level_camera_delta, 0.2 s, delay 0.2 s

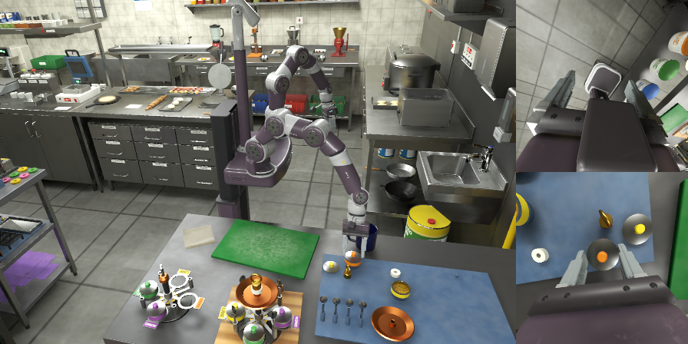R 316 967 1050, -8 94 -33, -97 1 25, 56. L 364 807 1865, 15 98 -15, 10 -16 -98, 94. Base. Camera 1041, -2 50 87, 100 5 0

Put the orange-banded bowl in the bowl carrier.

R500500500500500500524 L500500500500500500500 B500500500
